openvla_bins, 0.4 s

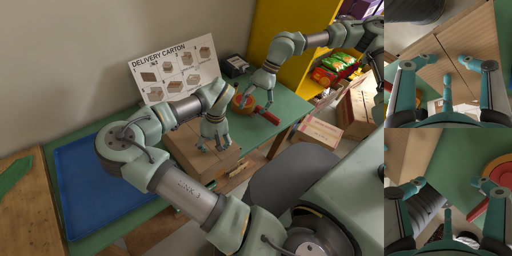R 233 -96 829, -32 77 56, 72 -19 67, 95, tips 0 -56 146, 48 28 147, -48 28 147. L 70 59 727, 1 63 78, -81 47 -36, 48, tips 0 32 147, 28 -16 146, -28 -17 146. Base. Camera 733, -2 -63 -78

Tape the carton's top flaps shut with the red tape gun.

183 102 137 162 158 97 172 128 128 128 128 128 128 128 128 128 128 128 128 128 128 128 100 128 129 127 129 127 129 128 128 128 128 128 128
